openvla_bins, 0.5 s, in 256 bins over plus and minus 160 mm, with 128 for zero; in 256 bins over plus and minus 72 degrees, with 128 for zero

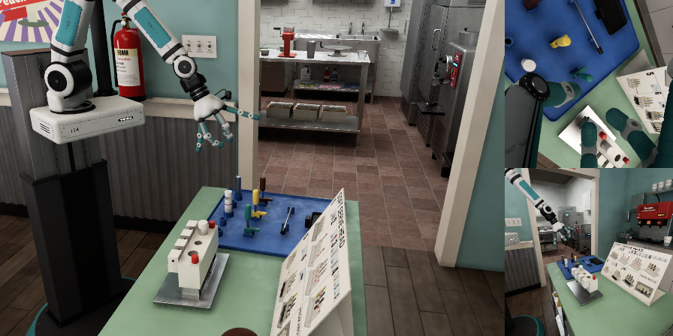R -83 -90 1365, 48 86 17, -16 27 -95, 38, tips 0 -27 146, 113 -37 129, 16 22 146, -15 22 146, -110 -36 132. Camera 756, 1 -92 -39

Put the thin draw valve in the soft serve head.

143 135 218 140 120 155 61 128 128 128 128 128 128 128 128 128 128 128 128 128 128 127
